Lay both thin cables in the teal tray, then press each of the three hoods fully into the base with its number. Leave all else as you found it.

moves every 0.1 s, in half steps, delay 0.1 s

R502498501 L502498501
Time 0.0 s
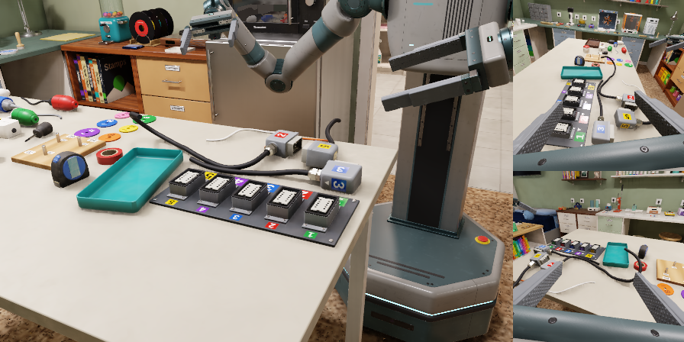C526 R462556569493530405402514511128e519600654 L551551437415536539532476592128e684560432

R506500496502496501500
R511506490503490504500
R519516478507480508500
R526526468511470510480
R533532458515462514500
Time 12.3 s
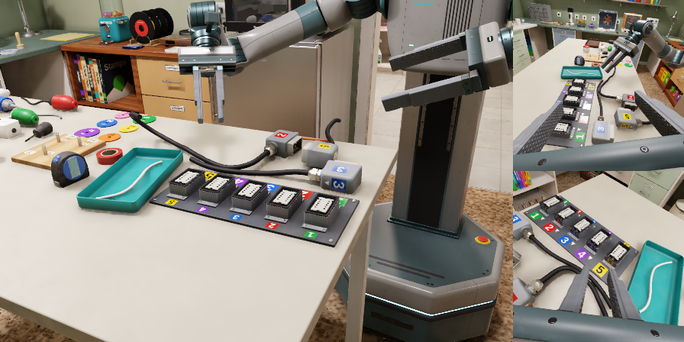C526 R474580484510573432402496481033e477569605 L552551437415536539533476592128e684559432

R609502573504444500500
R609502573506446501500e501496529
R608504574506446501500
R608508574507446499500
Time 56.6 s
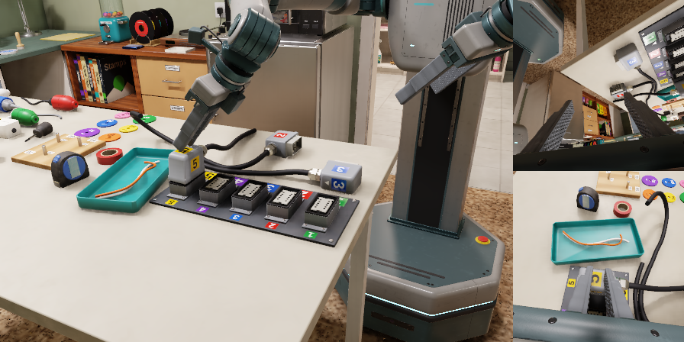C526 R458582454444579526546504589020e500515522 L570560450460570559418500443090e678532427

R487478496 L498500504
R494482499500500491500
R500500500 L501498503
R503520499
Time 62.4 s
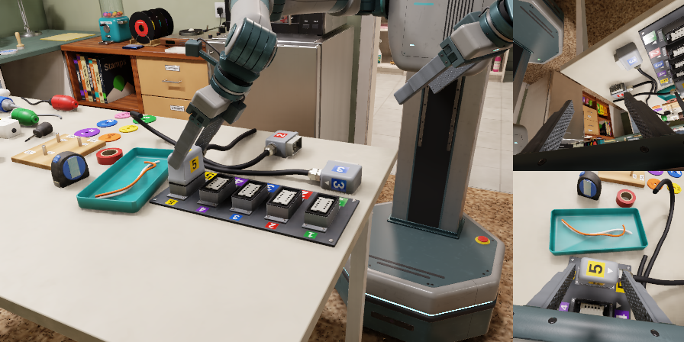C526 R460587452449582526546500589069e502519519 L569560451460570559418500443090e677532427

R501506503498500499490
R499506502498500499490
R499506502498500499490
R499504502
R499500502
R499496502
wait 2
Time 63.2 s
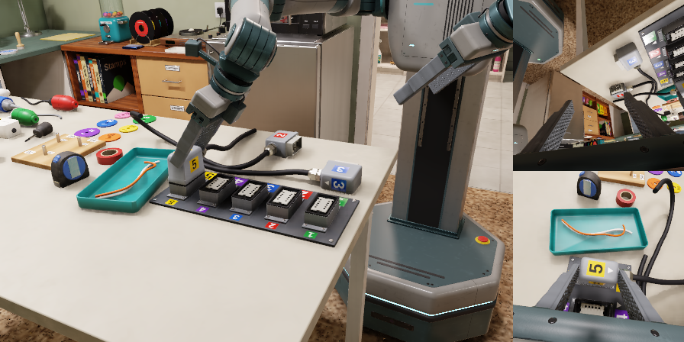C526 R460587452450582526546500589069e502519519 L569560451460570559418501443090e677532427

R498474504498500499515
R497454507
R487442514
R481452522500500500500
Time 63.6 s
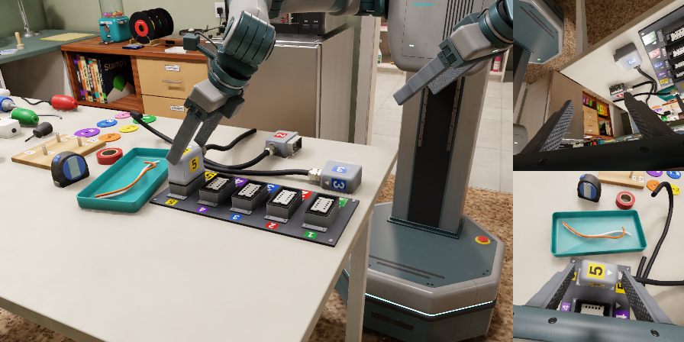C526 R459582453450583526546500589084e501516521 L569560450460570559418501443090e677532427

R480472519
hold
hold
R500498504500500500460
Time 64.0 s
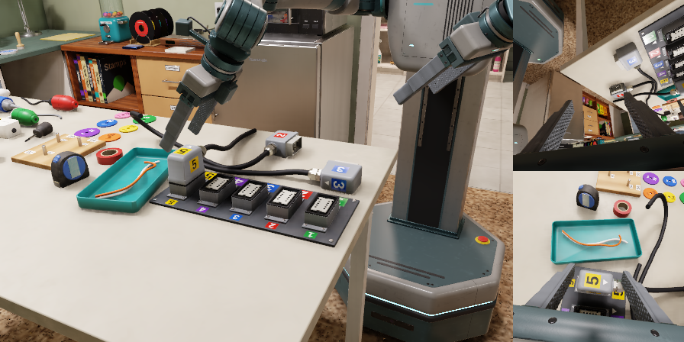C526 R456579455450583526546500589084e500514522 L569560451460570559418501443090e677532427

R500498504500500500460
R501498503500500500460
R501498503
hold
R501498503499500502466
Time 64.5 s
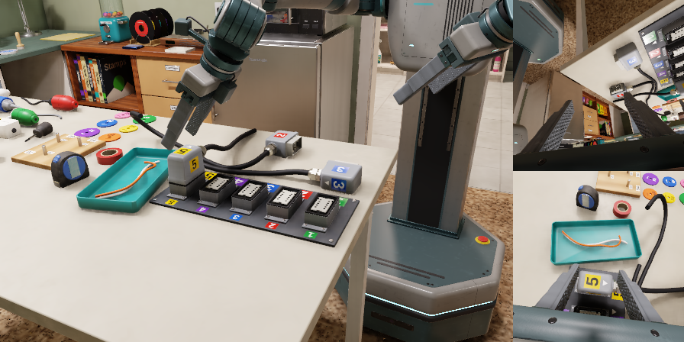C526 R456579455450583526546500589044e500514522 L569560451460570559418501443090e677532427

hold
hold
R501500503500500500500
R503512504
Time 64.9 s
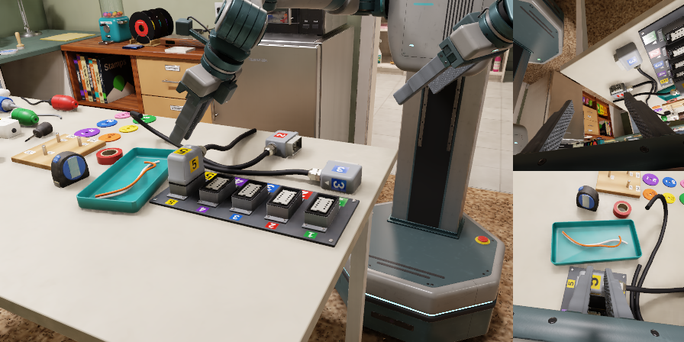C526 R456579455449582526546500589020e500514523 L569560451460570559418501443090e677532427

R504526502
R506540501
R510546498
R512548497
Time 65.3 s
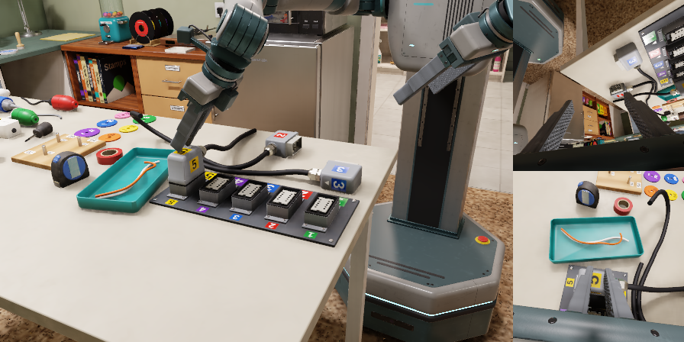C526 R456583455449582526546501589020e500516522 L569560451460570559418500443090e677532427

R515556496
R515558496
hold
hold
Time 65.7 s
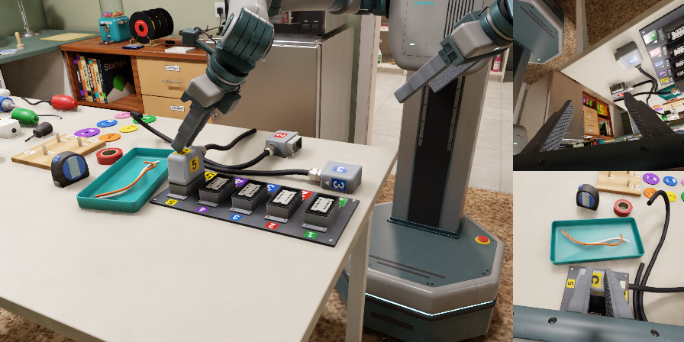C526 R457583455446580526546502589020e501518521 L570559451460571558418500443090e677532427

R515558496
hold
hold
R514550498 L489506499498506499500
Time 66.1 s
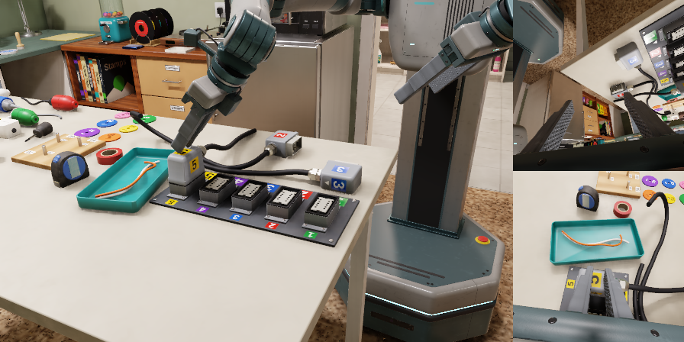C526 R457583455445579527546501589020e502518520 L570560451460570559418500443090e677533427

R509538500 L479512501494516499500
R506514501 L465524503489528499500
R504488502497498488500 L456530503485538499500
R505460504498492490500 L451536505483544498500
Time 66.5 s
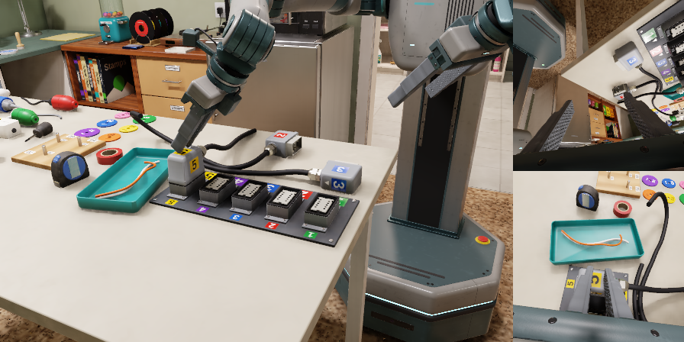C526 R457583454447580527546500589020e502517520 L566563451467573560411498454090e669533427

R503434508499486493500 L450538507480548499500
R502422519501476494500 L450538507480548499500
R502432528503466495500 L448538511480550499500
R502454532507458495500 L446540507480550499500
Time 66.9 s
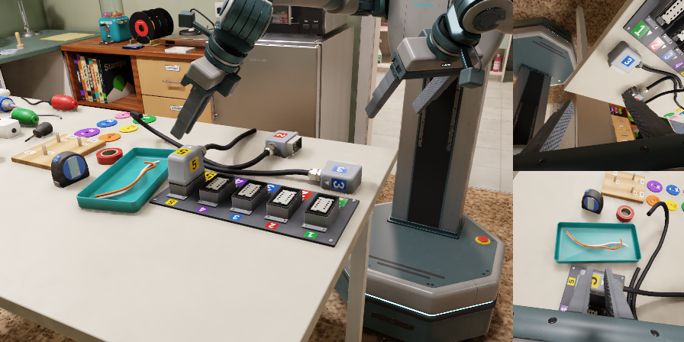C526 R457573456447582521535498594020e496510527 L558569451483579559402495479090e650531430

R502470532509452495500 L446542505480550499500
R505476531510450494500 L446542501480548499500
R508476530510448494500 L449542500479548501500
R509474531509448495500e463472567 L449540500478548500500
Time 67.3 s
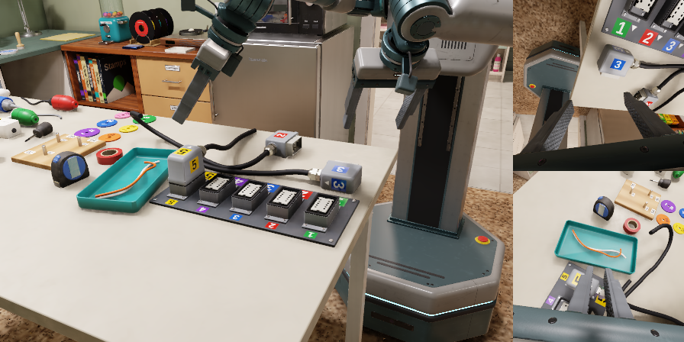C526 R457569461445583511509493599020e489505539 L548576451499585553400495507090e631529437

R509476531509448495500 L449540500478550500500
R509478531509452495500 L449540500479548499500
R508482528509456495500 L450540498480548499500
R507484521506466496500 L457534497482540500500
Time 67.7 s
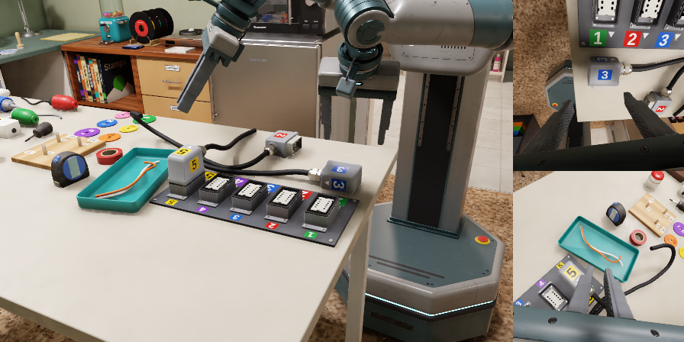C526 R458565465445584500481488598020e483500550 L540583451513590542406497534090e613527448

R506488516504476497500 L468526498487532500500
R505490509504486497500
R505494504 L494508499495510502500
hold
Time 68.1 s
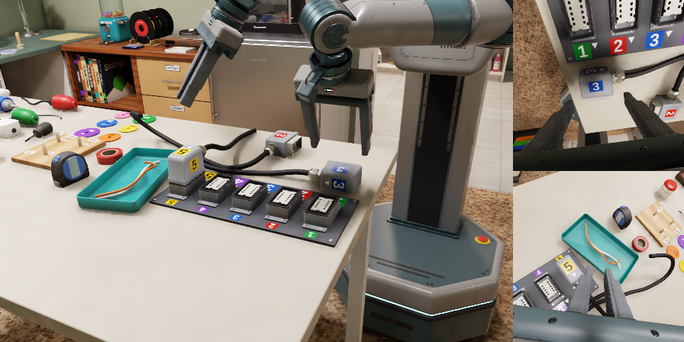C526 R458564467447585495471487595020e481500554 L535586451518592535412500547090e604527456

R504498500500500500500 L502500501
hold
hold
hold
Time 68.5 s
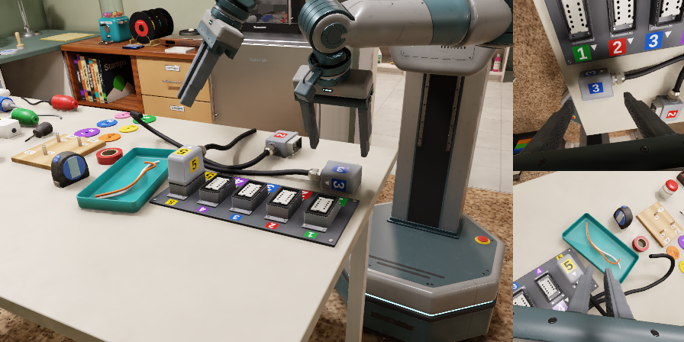C526 R458564467447585496471486595020e481500554 L535586451518592534412500547090e604526456

hold
L506498501
L508500502
hold
hold
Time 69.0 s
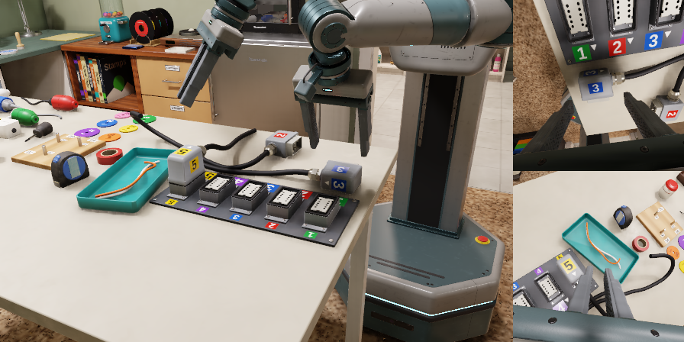C526 R459564467447585496471487595020e481500554 L535586451518592534412500547090e604527455

hold
hold
L509522509
L516546517498500499500
L521568526
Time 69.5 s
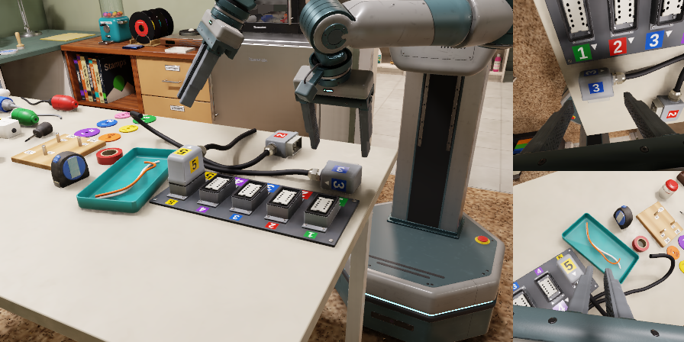C526 R459564467447585495471487595020e481500554 L536587451518592534412500547090e605527455

L522576528
L516566526499500502500
L513548519
L509526513
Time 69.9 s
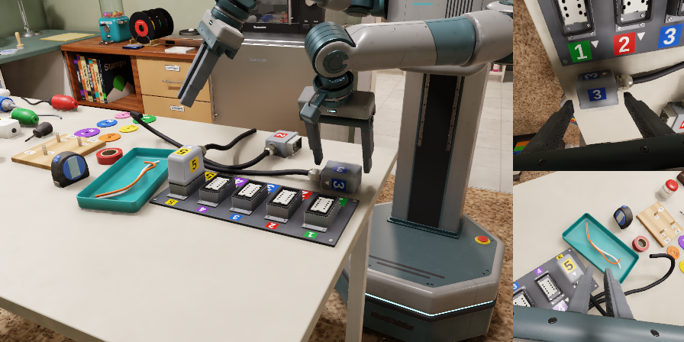C526 R459564467447585496471487595020e481500554 L538599455518592533412500547090e610535451

hold
hold
L504500502
hold
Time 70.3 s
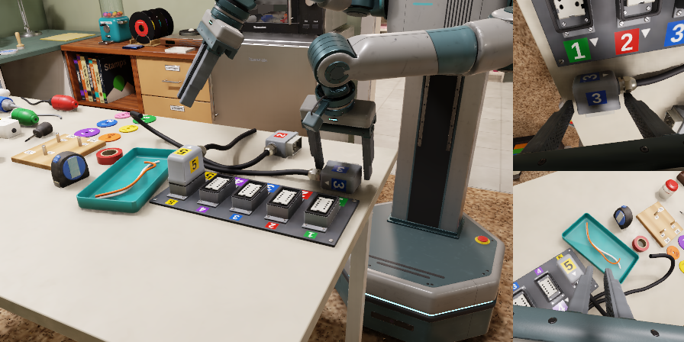C526 R459564467447585496471487595020e481500554 L539602456518593533412500547090e611536450

L504500502500500500460
L504498502500500500460
L504498502500500500460
L504498502500500500490
L504498502500500500490
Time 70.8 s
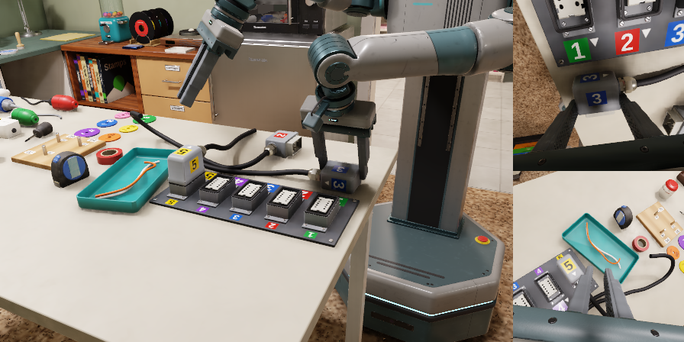C526 R459564467447585496471487595020e481500554 L539602456518593533412500547072e611536450

L504498502500500500490
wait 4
R502498501500496500500 L504492500
R502498501503490499500 L511484496
R503498499503480499500 L528472489499500502500
R505496498505470498500 L545458480496502503500
R505496498506462496500 L568446469493508505500
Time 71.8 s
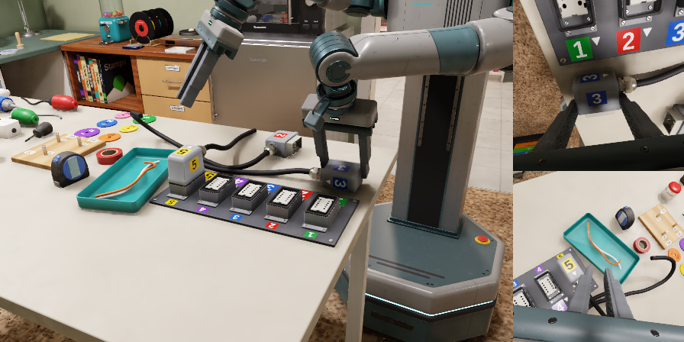C526 R458564467447585494466486593020e481500555 L540601456518593533412500547072e612535449

R506496496508454497500 L583436460489514508500
R506498496509450495500 L583430460485522513500
R506498496509448495500 L575428465481528515500
R506498496509448495500 L552428474478532518500
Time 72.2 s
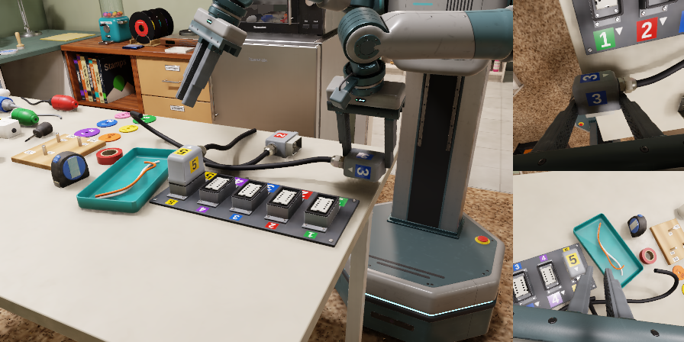C526 R459564466451586486446483582020e478500560 L551592450516595527415500552072e626530440

R505498498509448495500 L533434483476536522500
R506500496507448495500 L514440489475538524500
R508500497507448495500e490508526 L503448490476538526500
R508498497509448495500 L492456494479538530500
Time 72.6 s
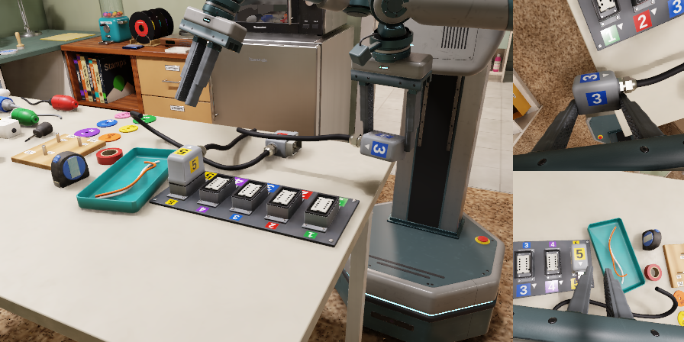C526 R459564466460589476422481560020e475502567 L558581446508599509428499570072e638521434

R508496497509448495500 L487462496481538531500
R508498497509448495500 L481468498483538532500
R510498498509448495500 L477472498483538532500
R509498500507448495500 L472474498484538534500
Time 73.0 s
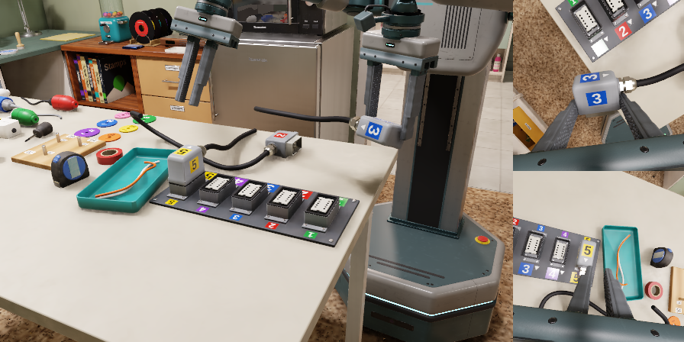C526 R461565465470591471408481534020e474503570 L555575445492600498445497583072e644519432

R508498502507448495500 L471476501485538535500
R509498500507448495500 L469478500489538537500
R509498500508448497500 L466480501492538536500
R509500500508448497500 L464480501492538536500
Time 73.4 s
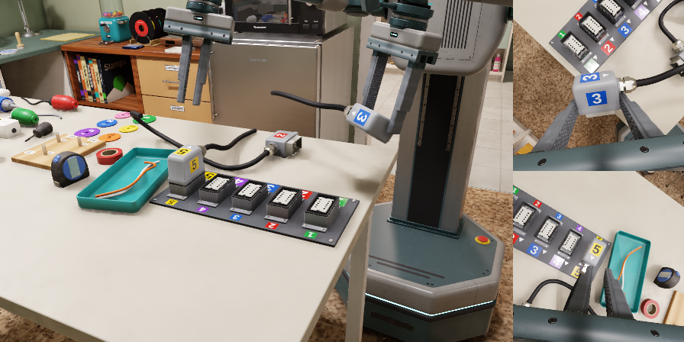C526 R461565465482593468402483506020e473505572 L550572445473596494464496593072e651521430

R509498500508448497500 L462482501493538537500
R510498503509448495500 L462482501495538538500
R510498503509448495500e504506478 L459482502497538539500
R510498503509448495500 L455484501500538538500
